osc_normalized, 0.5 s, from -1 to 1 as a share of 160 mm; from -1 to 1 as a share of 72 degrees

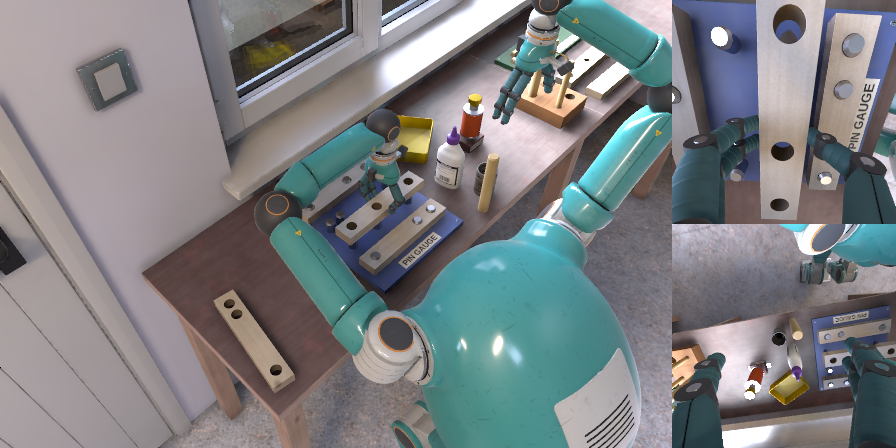R 305 -317 339, 0 0 -100, 0 100 0, 126, tips 0 -75 146, 12 74 147, -12 74 147. L 452 -51 86, 0 0 -100, -99 -13 0, 44, tips 0 30 145, 12 -31 146, -12 -31 146. Base. Camera -267 571 1095, 55 -37 -75, -60 -80 -5

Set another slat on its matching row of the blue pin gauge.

[0.000, 0.000, 0.000, 0.000, 0.000, 0.000, -1.00, 0.000, 0.000, 0.000, 0.000, 0.000, 0.000, 0.000, 0.000, 0.000, 0.000, -0.010, -0.033, 0.000, 0.000, 0.000, 0.53, 0.000, 0.000, 0.000, 0.000, 0.000, 0.000, 0.000, 0.000, 0.000, 0.000, 0.000, 0.000]
